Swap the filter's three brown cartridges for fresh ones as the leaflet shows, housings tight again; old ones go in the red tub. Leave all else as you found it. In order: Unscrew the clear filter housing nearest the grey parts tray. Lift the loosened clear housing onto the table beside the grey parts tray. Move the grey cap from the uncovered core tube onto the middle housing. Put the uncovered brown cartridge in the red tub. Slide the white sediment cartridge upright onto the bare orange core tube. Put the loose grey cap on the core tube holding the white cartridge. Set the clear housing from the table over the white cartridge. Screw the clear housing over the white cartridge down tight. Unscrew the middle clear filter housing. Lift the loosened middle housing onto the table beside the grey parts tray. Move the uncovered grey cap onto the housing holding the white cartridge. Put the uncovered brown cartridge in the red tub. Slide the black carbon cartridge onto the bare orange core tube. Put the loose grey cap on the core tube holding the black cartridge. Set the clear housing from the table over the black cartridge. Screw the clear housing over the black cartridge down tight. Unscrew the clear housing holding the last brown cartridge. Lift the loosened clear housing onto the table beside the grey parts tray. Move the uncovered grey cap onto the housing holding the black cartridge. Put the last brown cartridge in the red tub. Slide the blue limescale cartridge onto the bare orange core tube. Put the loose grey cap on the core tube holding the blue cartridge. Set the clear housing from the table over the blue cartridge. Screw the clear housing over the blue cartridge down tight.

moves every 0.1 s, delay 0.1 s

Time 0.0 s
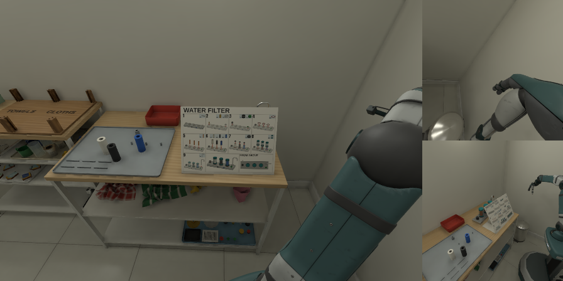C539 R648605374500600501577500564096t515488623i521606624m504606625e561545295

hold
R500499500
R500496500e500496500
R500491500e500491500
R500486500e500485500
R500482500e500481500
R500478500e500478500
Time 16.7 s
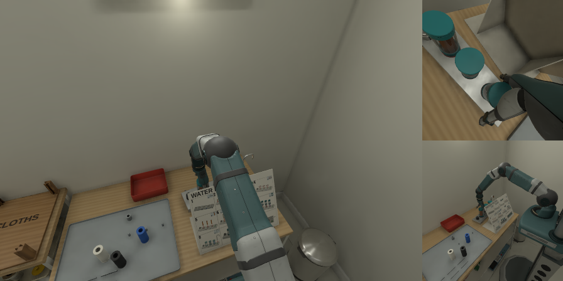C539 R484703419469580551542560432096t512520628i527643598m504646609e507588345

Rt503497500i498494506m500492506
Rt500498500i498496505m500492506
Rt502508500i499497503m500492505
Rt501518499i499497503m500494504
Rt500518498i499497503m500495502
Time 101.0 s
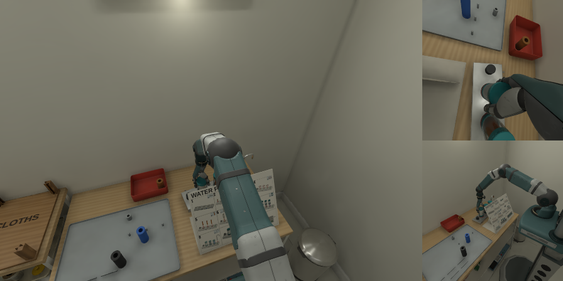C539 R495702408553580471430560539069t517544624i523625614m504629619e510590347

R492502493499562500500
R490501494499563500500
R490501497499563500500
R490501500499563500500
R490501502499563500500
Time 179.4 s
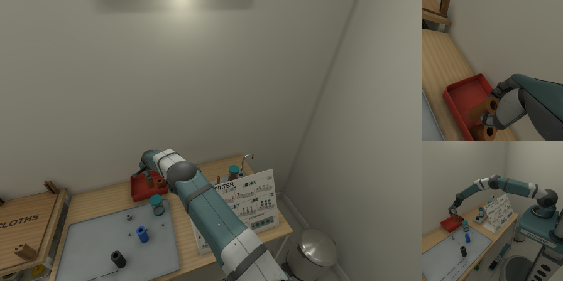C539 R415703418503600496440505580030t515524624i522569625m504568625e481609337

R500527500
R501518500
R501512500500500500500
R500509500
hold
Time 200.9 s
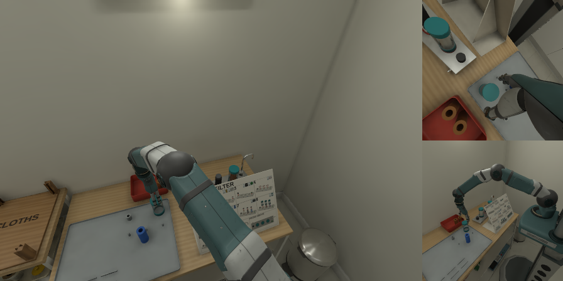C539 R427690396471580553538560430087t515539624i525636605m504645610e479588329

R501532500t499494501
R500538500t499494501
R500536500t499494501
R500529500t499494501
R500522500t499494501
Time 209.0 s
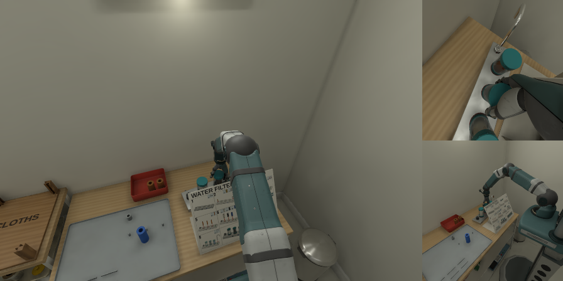C539 R503702425440580509579560490070t511540625i524622616m503627620e521590349

R507501509499563500500
R508501508499561500500
R508501505500554500500
R507501503501543500500
R505501501501525500500
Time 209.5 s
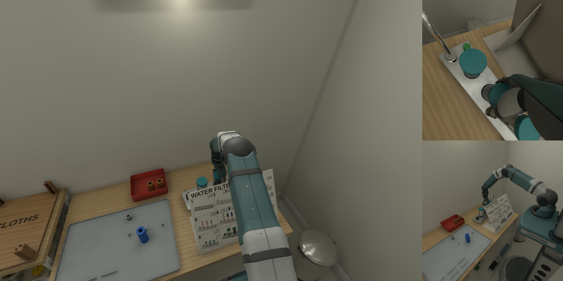C539 R508702430473580553536560429070t510540625i524623616m503627620e519592349

R502500500501510500500
hold
hold
Rt500488502i501504497m500507496
Rt500482503i502503498m500508495
Rt501482503i503503498m500508495
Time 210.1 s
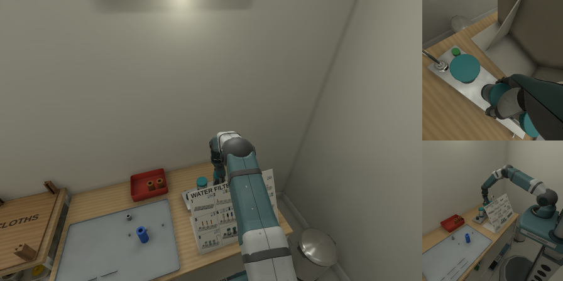C539 R508703430477580555530560426077t510536626i524624615m503631618e519593349

R500500500t501495501i501503498m501508495
Rt502505499i500503497m501505497
Rt502506499i499503497m501503498
Ri500505497m501502499
Rt501502500i500507494
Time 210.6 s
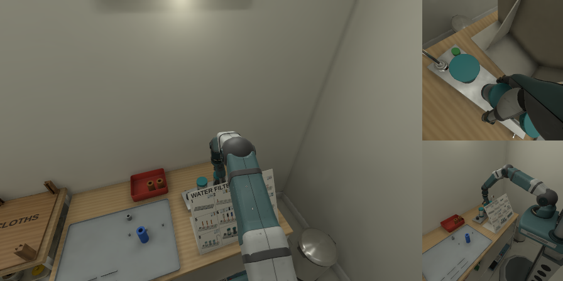C539 R508703430477580556530560426090t513529627i526629611m504640613e519592349

Rt500499500i500506495m500502499
Rt500497500i500504496m500502499
Rt499496501i500505495m500502499
Rt499496500i500505495m500502499
R500499500500498500500t499497500i501505495m500502498
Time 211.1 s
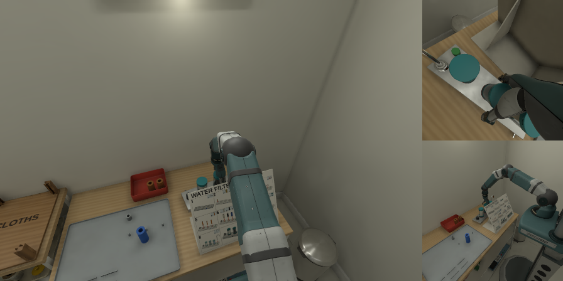C539 R508703430477580556530561426096t513526627i526638603m504644611e519592349

R497496499500486500500t499496500m500502499
R494493497500471500500t500497501i500501499
R492493494500455500500t500497500
R493495491500444500500t500498500
R495498490500439500500
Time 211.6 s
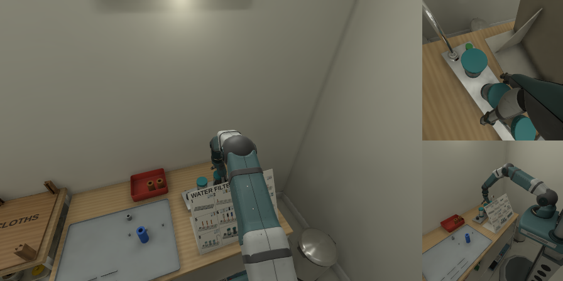C539 R505700428454580540560560448096t512522628i526641599m504646609e520589348

R497500489500438500500t501499501
R499500489500438500500t501499501
R501499489500437500500t500499500
R503499489500437500500t499501500
R506500490500438500500t499503500
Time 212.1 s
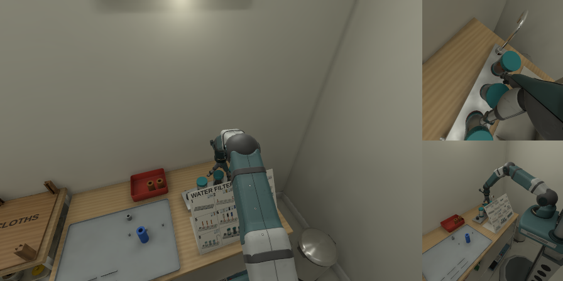C539 R504700420444580477574560531096t512520628i526641600m504646609e522589348

R508500491500438500500t500503500
R510500493500438500500
R511500496500437500500
R511500499500437500500
R511500501499438500500t500499500
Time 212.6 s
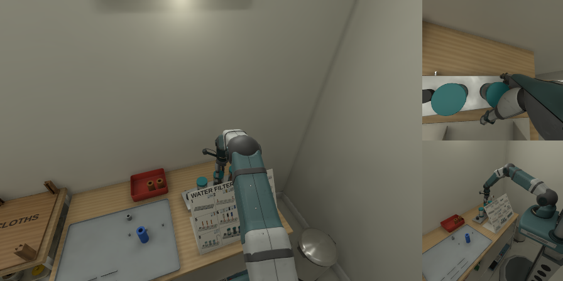C539 R510700415495580440506560580096t512523628i526641600m504646609e523592350

R511500503499438500500
R510500506500438500500
R509500507500438500500
R507500509500438500500
R504499511500438500500
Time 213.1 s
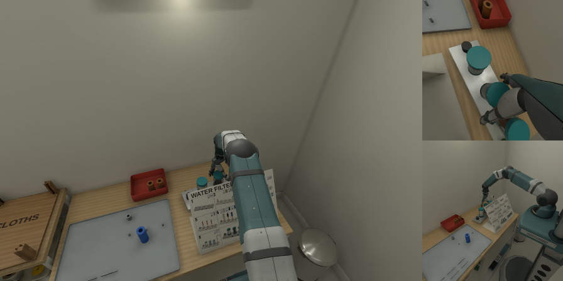C539 R518700419551580468432560541096t512522628i526641600m504646609e522596351

R501499511500437500500
R499500511500438500500
R497500511500438500500
R495500510500437500500
R493502509500438500500
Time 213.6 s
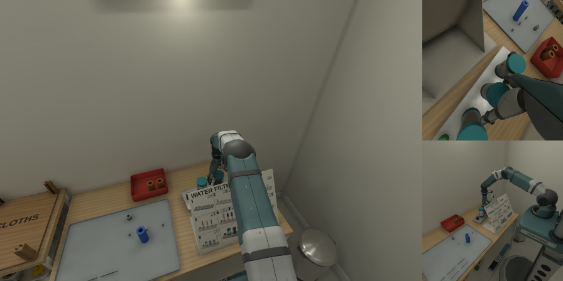C539 R517700427551580532432560457096t512522628i526641600m504646609e520595350

R492505508500440500500
R491506506500447500500
R492505504500457500500
R495503501500475500500
hold
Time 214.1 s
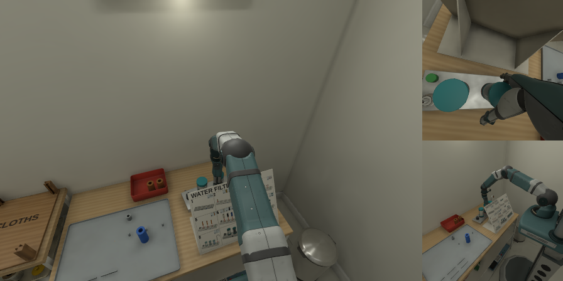C539 R512702431506580560492560420096t512522628i526641600m504646609e519594350

R500500500500499500500
Rt499499500
Rt505497500i499496505m500495504
Rt504497500i498498503m500492506
Rt500498500i498497503m500492506
Rt498507500i499494506m500493505
